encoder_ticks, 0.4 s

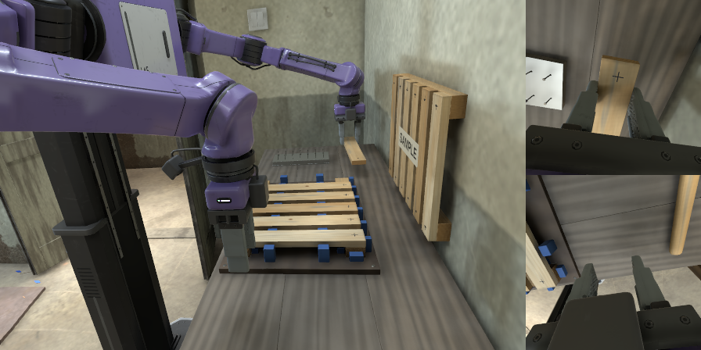R joints 68 84 88 131 -82 -87 74, 353 -307 913, 0 0 -100, 2 -100 0, 47. L joints 68 55 93 67 -72 -85 -50, 564 423 859, 1 0 -100, 100 4 1, 39. Torso joints 832. Base. Camera 476 -708 1193, -18 91 -36, 98 16 -10
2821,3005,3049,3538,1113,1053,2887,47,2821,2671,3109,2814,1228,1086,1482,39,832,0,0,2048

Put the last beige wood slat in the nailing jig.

2820,3006,3049,3539,1112,1054,2887,47,2865,2727,3061,3017,1220,1066,1843,0,832,0,0,2048
